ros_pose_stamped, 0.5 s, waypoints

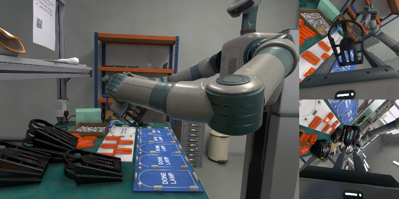R 632 -65 246, -5 98 -20, -63 13 77, 31. L 581 70 175, -9 -90 -43, -53 -32 78, 111. Base. Camera 531 885 328, -4 -99 -13, -100 3 4
right_pose: {position: {x: 0.6316, y: -0.0655, z: 0.2463}, orientation: {x: -0.274, y: 0.726, z: 0.601, w: 0.194}}
right_gripper: {position: 0.0306}
left_pose: {position: {x: 0.5812, y: 0.0697, z: 0.1745}, orientation: {x: 0.805, y: -0.258, z: 0.111, w: 0.523}}
left_gripper: {position: 0.1112}
base: {forward: 0.0000, left: 0.0000, turn_left: 0.000}

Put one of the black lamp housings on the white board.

right_pose: {position: {x: 0.6332, y: -0.0571, z: 0.2452}, orientation: {x: -0.299, y: 0.665, z: 0.642, w: 0.237}}
left_pose: {position: {x: 0.5682, y: 0.0165, z: 0.1798}, orientation: {x: 0.690, y: -0.346, z: 0.182, w: 0.609}}
left_gripper: {position: 0.1000}
base: {forward: -0.0001, left: 0.0000, turn_left: 0.000}
